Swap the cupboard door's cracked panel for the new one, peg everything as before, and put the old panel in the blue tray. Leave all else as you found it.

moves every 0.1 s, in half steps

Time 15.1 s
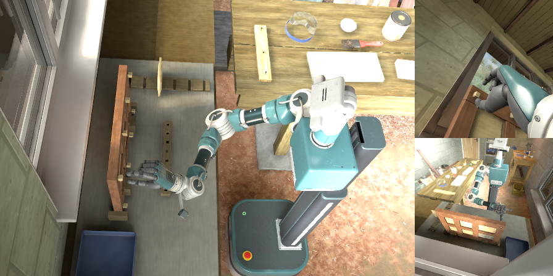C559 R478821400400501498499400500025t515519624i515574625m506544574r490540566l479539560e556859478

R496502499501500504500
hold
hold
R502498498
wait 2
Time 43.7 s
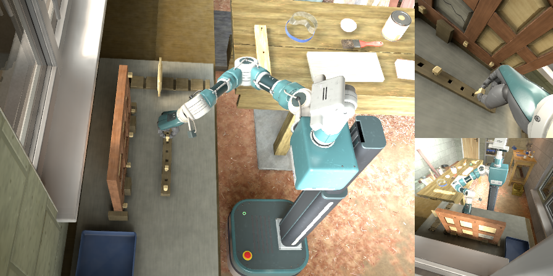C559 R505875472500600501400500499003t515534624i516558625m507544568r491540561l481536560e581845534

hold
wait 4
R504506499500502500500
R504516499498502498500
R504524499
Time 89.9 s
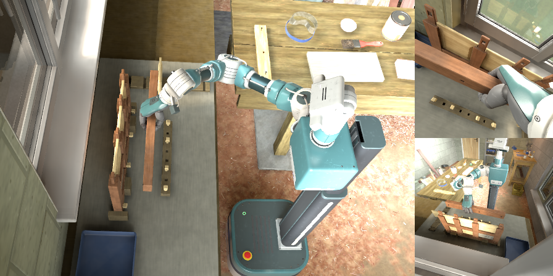C559 R492838456508597476400508499005t515538622i521561625m504553623r488555620l472577610e561830522

R502606498505498503500
R500604498505500503500
R500606498505500503500
R500606498
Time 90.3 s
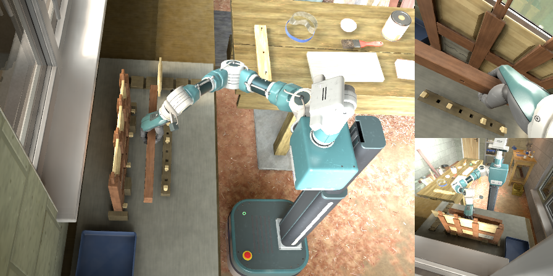C559 R491862456506598480400506499005t515538622i521561625m504553623r488555620l472577610e567840524

R502604498502500502500e525536503
R502592498
R502578498
R502556498500500502500
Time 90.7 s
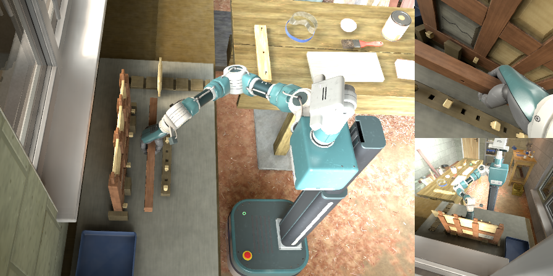C559 R491883456506598481400506499005t515538622i521561625m504553623r488555620l472577610e571848524

R502534498
R502518498
R502510500
R502504500
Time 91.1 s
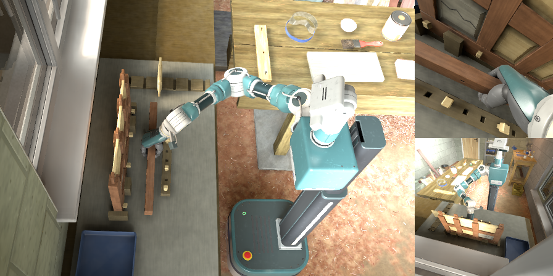C559 R491889456505598481400505499005t515537622i521561625m504553623r488555620l472577610e573850523

hold
hold
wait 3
R502498498
hold
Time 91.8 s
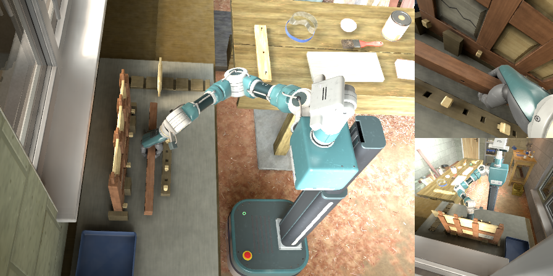C559 R491889456505598481400505499005t515538622i521561625m504553623r488555620l472577610e573850523

R502498498
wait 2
Rt501511496i500492498m500499500
Rt501500500i500499500m500499500r500499500
Rt500499500i500501500m500501500r500501500l500501500
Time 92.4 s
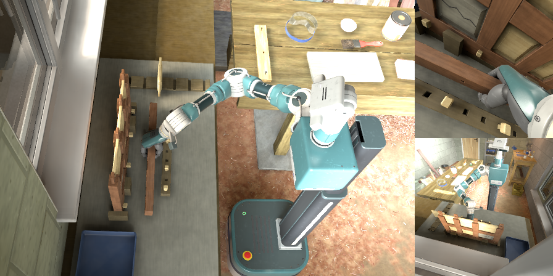C559 R491889456505598481400505499007t515536623i521562625m504553623r488555620l472577610e573850523

Rt500499500i500501500m500502500r500502500l500502500
Ri500502500m500503500r500503500l500503500
Rt500499500i500502500m500503500r500503500l500504500
Rt501495500i500505500m500509500r500508500l500504500
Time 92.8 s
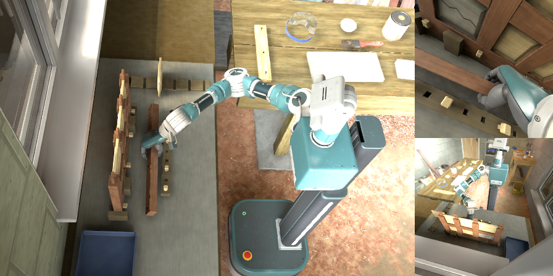C559 R491889456505598481400505499014t515533623i521566625m504557623r487559621l472580610e573850523

R502496500500500502500t500493501i500505500m500511501r500510500l501502500
R502496500501500504500t500492501i500504500m500513502r501509501l501499500
Rt500494501m500510502r501508501l501497500
R504494497i500499499m500504501l500497500
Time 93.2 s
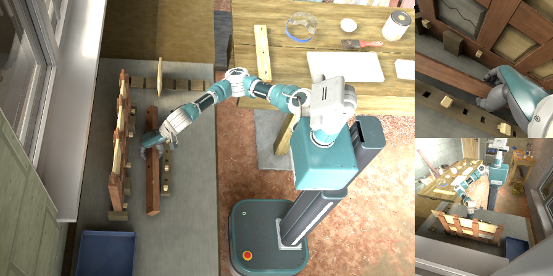C559 R491889456504598481400504499033t515524624i521573626m504569625r488569621l472581610e573850524

Rt501507499i500496499m500498500r500501500
Rt502518496i500492498m500494498r499498499l500501500
Rt502528492i499486497m500492498r499496499l500501500
Rt502530490i499482496m500490497r500494499
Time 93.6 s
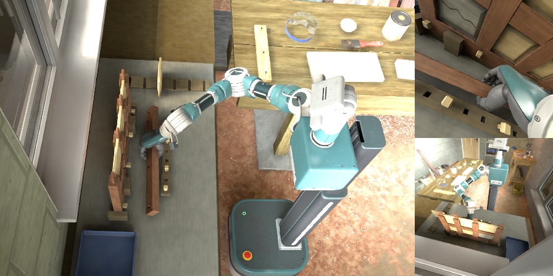C559 R491889456504598481400504499022t516533622i521572625m504568625r487571621l472580610e573850524

Rt501520493i499482495m500491497r500497500
Rt501513496i500483496m500494498r500498500
Rt501507499i500488498m500498500r500499500l500501500
Rt501503500i500492499m500502501
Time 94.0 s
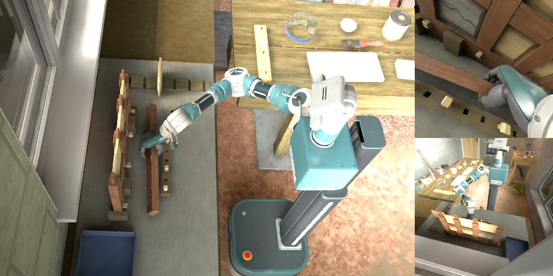C559 R491889456504598481400504499015t515536622i521569625m504562623r487568621l472581610e573850524

Rt501500500i500495499m500503501
Rt500501500i500508500m500507500r500508501l502501500
Rt500501500i500513501m500506499r501512502l502504499
Ri498513501m500508501r501512502
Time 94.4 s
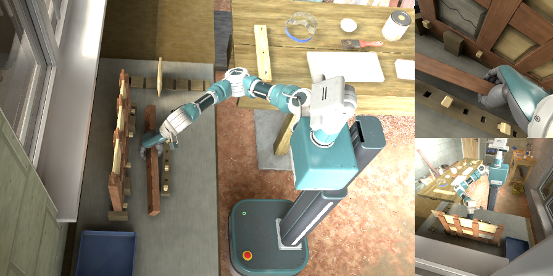C559 R491889456504598481400504499024t515535623i521577626m504570624r488574622l473583609e573850524

Ri498513500m501509501r501512501l501504499
Ri500513499m501510501r500512500l502501500
Ri501510499m501509500r499510499l503498501
Rm501507499r499509499l502498501
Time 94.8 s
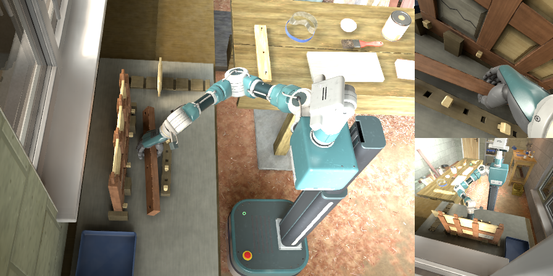C559 R491889456504598481400504499039t514534623i520593625m504583626r488589623l476586609e573850524

Ri501501500m500506497r499506499l499500501
hold
Rm498509499l497507498
Rl497509497
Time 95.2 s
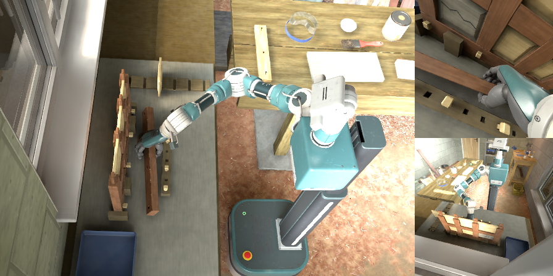C559 R491889456504598481400503499042t515536623i521594625m504590623r487595622l474588609e573850524

Rm499505501
Rm500501501l499503499
Rm501499501l500499500
Rl501497501
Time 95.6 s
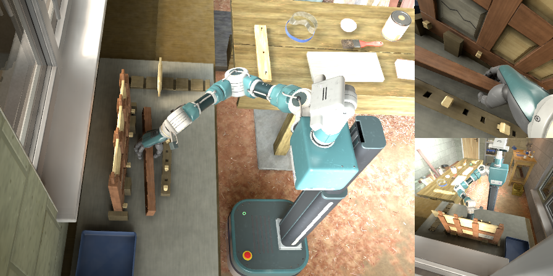C559 R491889456504598481400504499044t515536623i521594625m503595624r487595622l472595607e573850524

R502500500l501496502
Rl501496502
Rl501496502
Rl500499500
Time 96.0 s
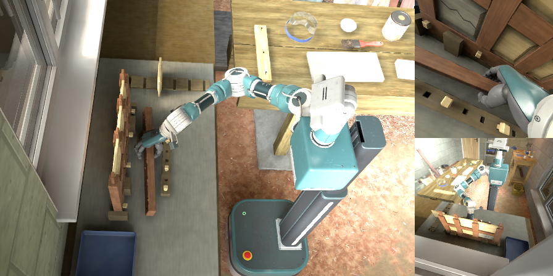C559 R491889456504598481400504499044t515536623i521594625m504594624r487595622l474591609e573850524

R504500497l498505498
Rl498507498
Rl498504499
Rl499501500
